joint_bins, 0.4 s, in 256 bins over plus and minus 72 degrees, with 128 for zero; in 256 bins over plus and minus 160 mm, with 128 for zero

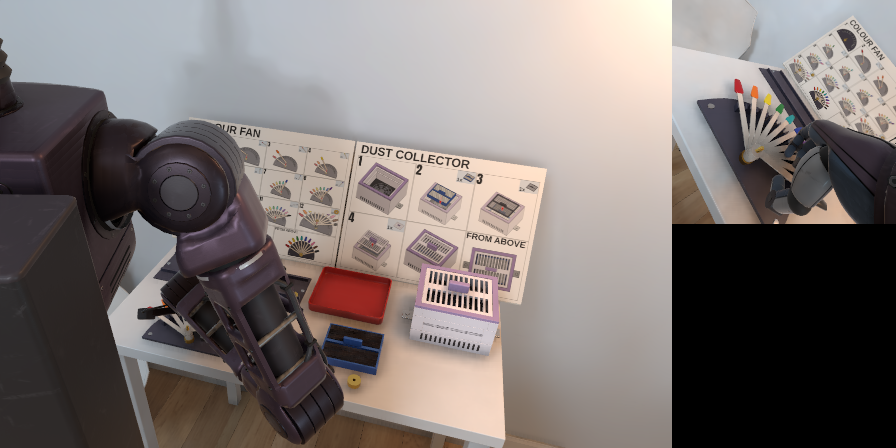R joints -11 23 -37 120 -17 -72 43, 332 -98 33, 1 -8 -100, 100 1 1, 15, tips 14 20 91, 14 59 92, 5 36 61, -8 33 53, -18 32 48. Torso joints 788. Base. Camera -359 -264 722, 83 -8 -55, -7 -100 5

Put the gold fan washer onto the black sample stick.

129 130 131 133 133 124 126 49 128 128 128 128 128 128 128 128 128 128 128 129 128 129 129 128 128 128 128
